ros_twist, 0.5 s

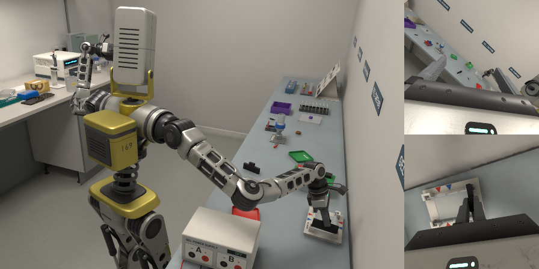R 348 -674 71, 9 -37 -92, -97 -26 0, 11. L 351 383 526, 58 -81 -7, -72 -54 43, 110. Base. Camera -698 -899 833, 72 56 -41, 63 -78 3

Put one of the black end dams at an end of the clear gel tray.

right_twist: {linear: {x: -0.002, y: 0.006, z: -0.023}, angular: {x: -0.10, y: -0.02, z: 0.00}}
right_gripper: {position: 0.001}
left_twist: {linear: {x: 0.000, y: 0.000, z: 0.000}, angular: {x: 0.00, y: 0.00, z: 0.00}}
left_gripper: {position: 0.110}
cmd_vel: {linear: {x: 0.000, y: 0.000}, angular: {z: 0.000}}
